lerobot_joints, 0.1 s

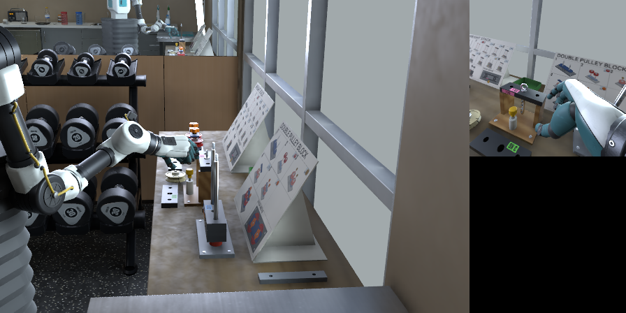R joints 11 2 90 -39 -45 76, 578 -312 156, 61 1 -79, 50 -78 38, 40, tips 15 9 124, 15 85 125, 6 43 75, -10 40 66, -21 39 59. Torso joints 447. Base. Camera -797 -1078 661, 87 38 -30, 41 -91 2
{"j1.pos": 10.6, "j2.pos": 1.9, "j3.pos": 89.8, "j4.pos": -38.7, "j5.pos": -44.9, "j6.pos": 76.1, "grip.pos": 42, "thumb_x.pos": 15.2, "thumb_y.pos": 8.9, "thumb_z.pos": 124.4, "index_x.pos": 15.1, "index_y.pos": 85.0, "index_z.pos": 125.3, "middle_x.pos": 6.1, "middle_y.pos": 43.3, "middle_z.pos": 74.7, "ring_x.pos": -9.9, "ring_y.pos": 40.3, "ring_z.pos": 66.4, "little_x.pos": -21.0, "little_y.pos": 38.8, "little_z.pos": 59.3, "t1.pos": 447.2, "forward.pos": 0.0, "left.pos": 0.0, "turn_left.pos": 0.0}

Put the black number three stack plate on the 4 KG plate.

{"j1.pos": 15.0, "j2.pos": -1.0, "j3.pos": 86.6, "j4.pos": -32.0, "j5.pos": -50.8, "j6.pos": 76.1, "grip.pos": 42, "thumb_x.pos": 15.2, "thumb_y.pos": 8.6, "thumb_z.pos": 124.4, "index_x.pos": 15.2, "index_y.pos": 85.2, "index_z.pos": 125.3, "middle_x.pos": 6.1, "middle_y.pos": 43.3, "middle_z.pos": 74.8, "ring_x.pos": -10.0, "ring_y.pos": 40.4, "ring_z.pos": 66.6, "little_x.pos": -20.7, "little_y.pos": 38.8, "little_z.pos": 59.3, "t1.pos": 447.2, "forward.pos": 0.0, "left.pos": 0.0, "turn_left.pos": 0.0}
